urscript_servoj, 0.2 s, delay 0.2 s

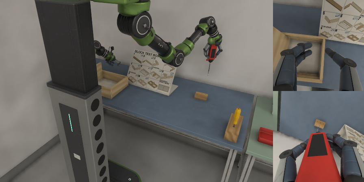R joints 18 46 75 -24 -88 -142, 714 -467 359, 4 4 -100, -49 87 1, 35, tips 0 -26 144, 12 26 146, -12 26 146. L joints 9 -14 127 44 -81 73, 511 200 235, 65 4 -76, 4 -100 -2, 34, tips 0 26 145, 12 -25 147, -12 -25 147. Torso joints 697. Base. Camera -763 -732 905, 75 44 -50, 50 -87 -1
servoj([0.3146, 0.7990, 1.3144, -0.4107, -1.5350, -2.4869]) # right
rq_move(184) # right
set_thumb([0.000, -0.026, 0.144]) # right
set_index([0.012, 0.026, 0.146]) # right
set_middle([-0.012, 0.026, 0.146]) # right
servoj([0.1580, -0.2442, 2.2224, 0.7690, -1.4092, 1.2749]) # left
rq_move(187) # left
set_thumb([0.000, 0.026, 0.145]) # left
set_index([0.012, -0.025, 0.147]) # left
set_middle([-0.012, -0.025, 0.147]) # left
set_torso([0.697])
set_base([0.000, 0.000, 0.0000])

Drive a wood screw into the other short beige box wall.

servoj([0.3144, 0.7974, 1.3213, -0.4109, -1.5384, -2.4880]) # right
rq_move(215) # right
set_thumb([0.000, 0.014, 0.123]) # right
set_index([0.012, -0.008, 0.131]) # right
set_middle([-0.012, -0.008, 0.133]) # right
servoj([0.1605, -0.2467, 2.2240, 0.7711, -1.4096, 1.2724]) # left
set_index([0.012, -0.025, 0.146]) # left
set_middle([-0.012, -0.024, 0.146]) # left
set_base([-0.084, 0.034, -0.0020])
